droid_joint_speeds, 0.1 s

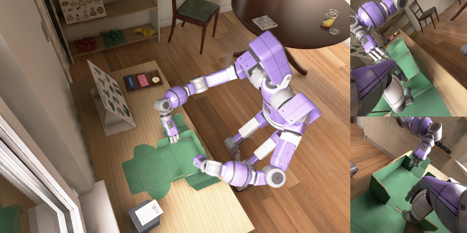R joints 87 24 -43 60 83 -89 -68, 584 -118 64, -4 -1 -100, -4 100 -1, 25, tips 15 27 124, 21 67 125, 4 68 125, -12 69 121. L joints 76 35 -46 87 84 -77 -58, 526 110 39, 5 -1 -100, 0 100 -1, 0, tips 17 -37 105, 19 -51 107, 6 -45 63, -10 -42 56. Torso joints 388. Base. Camera 962 622 1377, -27 -53 -80, -90 43 3

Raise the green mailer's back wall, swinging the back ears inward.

[0.23, -0.19, -0.01, -0.57, -0.07, 0.06, -0.18, 0.72, 0.000, -0.029, 0.002, 0.001, 0.016, 0.000, 0.000, 0.014, 0.000, 0.000, 0.000, 0.000, 0.00, 0.00, 0.00, 0.01, 0.00, 0.00, 0.00, 1.00, 0.000, 0.000, 0.000, 0.000, 0.000, 0.000, 0.000, 0.000, 0.000, 0.000, 0.000, 0.000, 0.000, 0.000, 0.000, 0.00]
